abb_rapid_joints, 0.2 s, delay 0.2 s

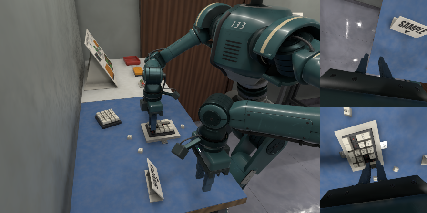R joints 55 13 -73 100 -123 102 78, 380 8 58, 0 0 -100, -1 100 0, 17. L joints 56 84 -70 128 -101 81 44, 323 343 107, 0 0 -100, 1 -100 0, 30. Torso joints 412. Base. Camera 536 677 540, -23 -84 -50, -97 25 3
T_ROB_R: MoveAbsJ [54.6,12.5,-73.1,99.6,-123.3,102.1,77.6], vmax, fine, tool0;
T_ROB_R: g_MoveTo 17.0;
T_ROB_L: MoveAbsJ [56.2,84.0,-70.0,127.8,-101.1,81.0,44.5], vmax, fine, tool0;
T_ROB_L: g_MoveTo 30.0;
Set_torso [412.4];
Set_base [0.0,0.0,0.0];

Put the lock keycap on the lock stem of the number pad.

T_ROB_R: MoveAbsJ [54.2,12.7,-73.5,99.4,-123.9,101.3,77.2], vmax, fine, tool0;
T_ROB_R: g_MoveTo 11.2;
Set_base [0.1,-0.1,0.0];
